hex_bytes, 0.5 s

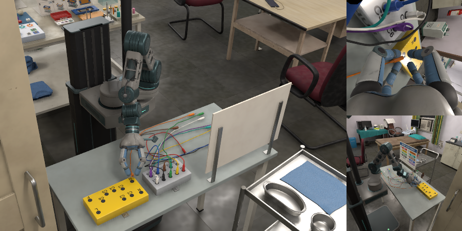R -110 1222 1239, 7 65 -76, -67 -54 -51, 30, tips 0 -24 157, 24 0 157, 0 24 157, -24 0 158. Base. Camera 1289, 3 60 80, 100 -5 0

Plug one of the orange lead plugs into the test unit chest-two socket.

7E07E382A800800800D3E8008267FD7E18008008007E1800826800800800800800
